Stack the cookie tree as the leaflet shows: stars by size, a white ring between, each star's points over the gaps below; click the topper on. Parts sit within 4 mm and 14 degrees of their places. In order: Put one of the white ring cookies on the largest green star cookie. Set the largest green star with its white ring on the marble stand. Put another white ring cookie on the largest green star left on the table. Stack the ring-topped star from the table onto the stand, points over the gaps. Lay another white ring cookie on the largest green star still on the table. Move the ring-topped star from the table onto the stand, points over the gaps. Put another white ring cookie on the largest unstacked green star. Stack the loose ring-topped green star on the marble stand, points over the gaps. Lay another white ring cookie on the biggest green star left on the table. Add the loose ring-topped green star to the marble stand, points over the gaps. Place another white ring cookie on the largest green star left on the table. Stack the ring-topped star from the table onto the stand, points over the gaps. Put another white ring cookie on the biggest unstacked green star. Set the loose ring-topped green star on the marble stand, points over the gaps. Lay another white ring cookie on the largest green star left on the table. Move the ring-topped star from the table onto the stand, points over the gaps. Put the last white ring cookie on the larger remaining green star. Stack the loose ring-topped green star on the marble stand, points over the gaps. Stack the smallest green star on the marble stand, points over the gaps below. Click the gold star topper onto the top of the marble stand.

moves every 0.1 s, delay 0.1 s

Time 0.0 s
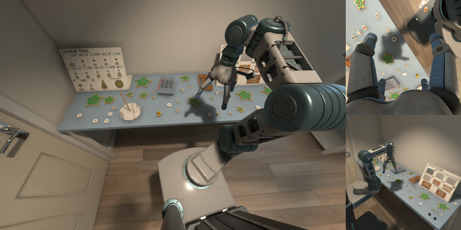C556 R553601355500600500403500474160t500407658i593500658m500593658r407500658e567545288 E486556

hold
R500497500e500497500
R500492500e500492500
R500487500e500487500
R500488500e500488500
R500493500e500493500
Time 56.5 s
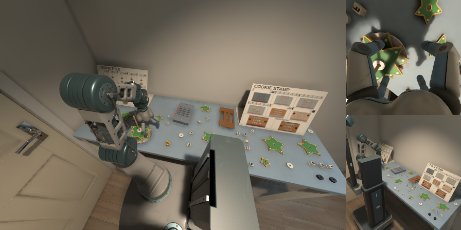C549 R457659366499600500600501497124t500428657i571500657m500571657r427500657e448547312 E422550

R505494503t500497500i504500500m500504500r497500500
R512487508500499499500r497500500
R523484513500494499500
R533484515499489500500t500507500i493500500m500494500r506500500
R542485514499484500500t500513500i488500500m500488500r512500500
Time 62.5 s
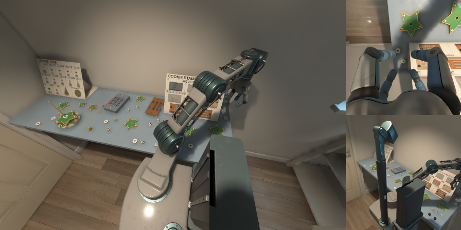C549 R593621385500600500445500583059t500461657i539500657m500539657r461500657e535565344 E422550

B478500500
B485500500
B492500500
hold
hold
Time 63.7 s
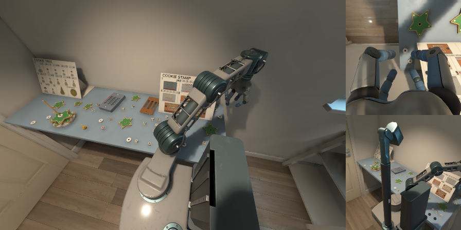C549 R593621385500600500445500583059t500461657i539500657m500539657r461500657e536565344 E422550

R505516510e508504502
R508525517e512510507
R510531521
R509536525
R507538526
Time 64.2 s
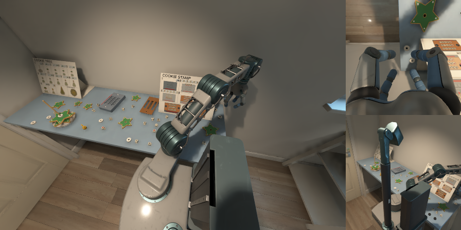C549 R598635395499600499445500583059t500461657i539500657m500539657r461500657e542573349 E422550

R505539526
R502539527
R499539526
R497536522
R495529515501499499500
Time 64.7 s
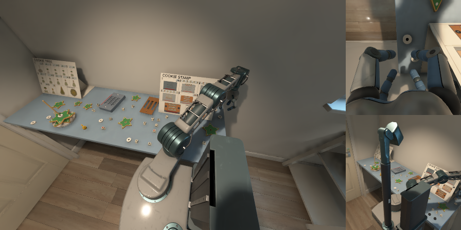C549 R598656408499600499445500584059t500461657i539500657m500539657r461500657e547590358 E422550

R494521508
R496511503
hold
hold
hold
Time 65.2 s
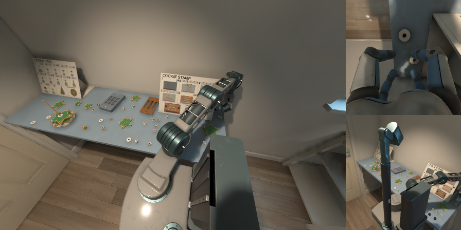C549 R596662411500600500444500583059t500461657i539500657m500539657r461500657e546591359 E422550

R497503502
R495507504
R495510504
R496510503
R498510501
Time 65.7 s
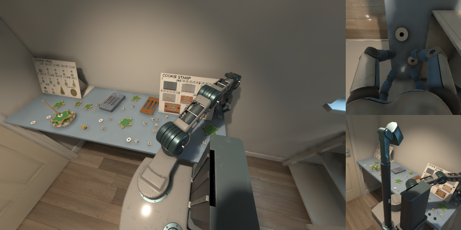C549 R595666412500600500444500583059t500461657i539500657m500539657r461500657e545592360 E422550

R498509501t500504500i496500500m500497500r504500500
R499508500t500503499i496500499m500495499r505500499
R500506500t500503500i497500500m500497500r503500500
Rt500503499i497500499m500496499r504500499
R500503499t500505499i493500498m500492498r507500498
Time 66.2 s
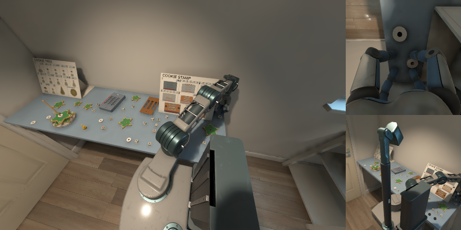C549 R594669413500600500444500583053t500464657i536500657m500536657r464500657e545593361 E422550

Rt500505499i492500498r507500498
Rt500504499m500493498r506500498
Rt500504499i495500499m500495499r504500499
Rm500495499
hold
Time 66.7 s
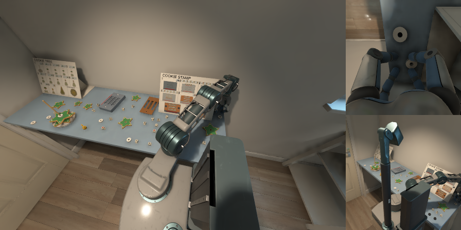C549 R594669412500600500444500583042t500470655i531500656m500531656r473500655e545593361 E422550

hold
hold
hold
hold
R500500500t500499500r499500500
R500499500t500499501i498500500m500498500r498500501
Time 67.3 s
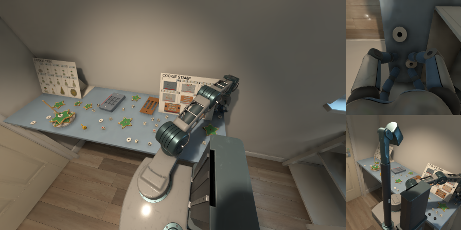C549 R594669412500600500444500583040t500471655i530500656m500530656r473500655e545593361 E422550

Rt500498501i499500500m500499500
R500498499i499500500r498500501
Ri499500500m500499500r498500501
Ri501500500
Ri500500499m500499500
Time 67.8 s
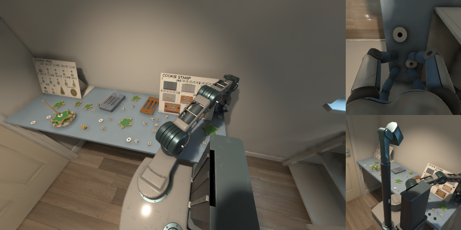C549 R594669412500600500444500583043t500469656i531500656m500531656r471500656e545592361 E422550

Rt500501500i498500500m500497499r501500500
Rr501500500
hold
Rm500498500
hold
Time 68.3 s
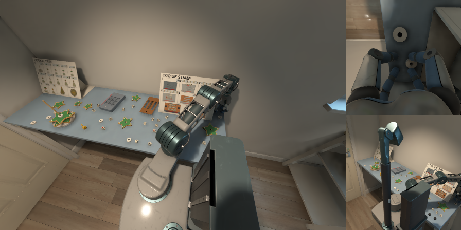C549 R594669412500600500444500583042t500470656i531500657m500530656r471500656e545592361 E422550

hold
hold
Rm500498499
hold
hold
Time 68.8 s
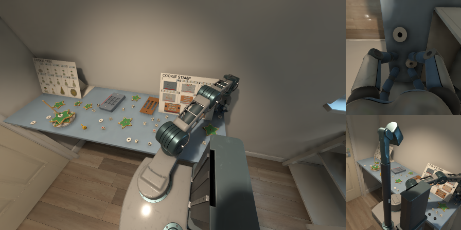C549 R594669412500600500444500583042t500470656i531500657m500530657r471500656e545592361 E422550

hold
hold
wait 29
R502494499
R504487495
R507482485
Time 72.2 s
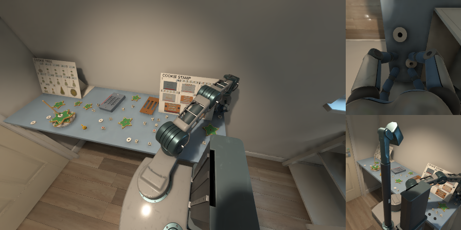C549 R595667412500600500444500583042t500470656i531500657m500530657r471500656e545591360 E422550

R507481473500499500500
R502485461500497500500
R496490453500495500500
R491491450499493500500
R488492450499491501500
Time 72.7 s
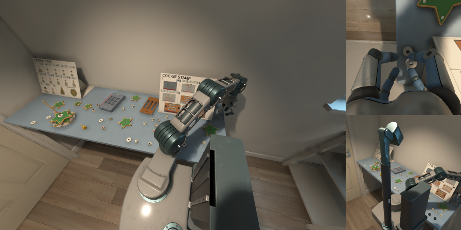C549 R596660393500600501440500580042t500470656i531500657m500530657r471500656e540572349 E422550

R485493452499490501500
R484493455499489500500
R485493463499491500500
R489495473499494501500
R495498486499497501500
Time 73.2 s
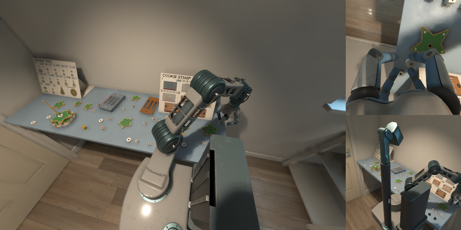C549 R589656370500600501427500568042t500470656i531500657m500530657r471500656e531560337 E422550

R498500496
hold
hold
hold
hold
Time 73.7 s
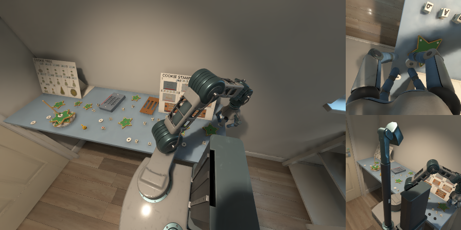C549 R587656368500600500426500567042t500470656i531500657m500530657r471500656e530559337 E422550

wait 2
B501500500
B502500500
B503500500
B504500500
B506500500
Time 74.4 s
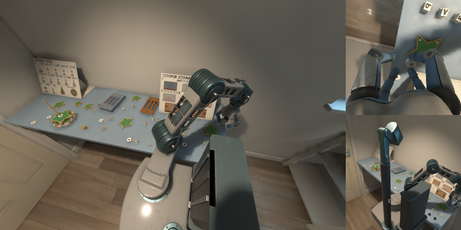C549 R587656368500600500426500567042t500470656i531500657m500530657r471500656e530559337 E422550

B507500500
B507500501
B508500501
B509500500
B509500500
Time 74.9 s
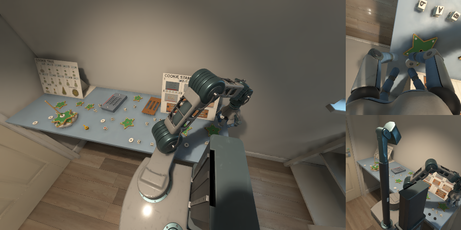C549 R587656368500600500426500567042t500470656i531500657m500530657r471500656e530559337 E422550

B509500500
B510500500
B510500500
B510500501
B510500501
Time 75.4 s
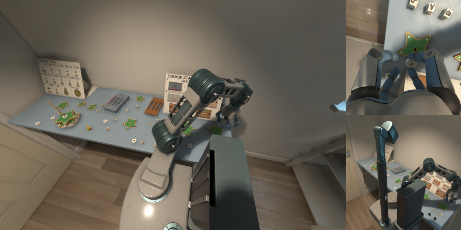C549 R588655368500600500426500567042t500470656i531500657m500530657r471500656e530559337 E422550

B510500500
B510500500
B510500500
B509500500
B508500500
